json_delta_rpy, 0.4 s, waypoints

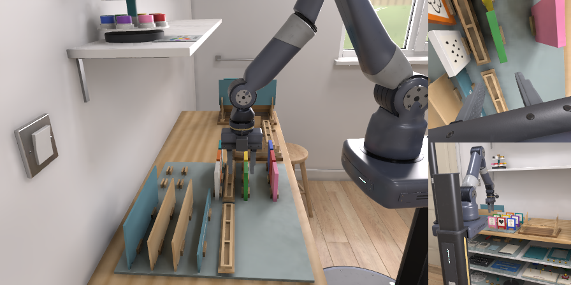R 490 -2 135, 0 0 -100, -99 11 0, 51. Base. Camera 595 812 581, -3 -91 -40, -100 5 -2

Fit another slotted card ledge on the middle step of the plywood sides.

{"arm": {"position": {"x": 52.5, "y": 137.5, "z": -77.2}, "rotation": {"roll": 0.3, "pitch": -0.2, "yaw": 0.0}}, "base": {"forward": -0.1, "left": 0.0, "turn_left": 0.0}}
